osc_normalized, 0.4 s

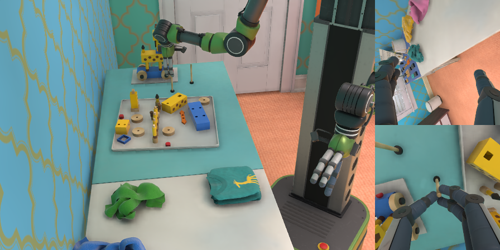R 111 -709 100, 3 5 -100, 85 52 5, 0, tips 0 -7 146, 12 11 147, -12 6 146. L 600 221 247, 75 0 -66, -66 0 -75, 126, tips 0 75 145, 12 -74 147, -12 -74 147. Base. Camera 1478 479 1029, -65 -52 -56, -61 79 -4

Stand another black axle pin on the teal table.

[-0.001, 0.004, 0.065, 0.000, 0.000, 0.000, 0.89, 0.000, -0.043, 0.004, 0.000, 0.048, 0.008, 0.000, 0.031, 0.000, 0.000, 0.000, 0.000, 0.000, 0.000, 0.000, -1.00, 0.000, 0.000, 0.000, 0.000, 0.000, 0.000, 0.000, 0.000, 0.000, 0.000, 0.000, 0.000]
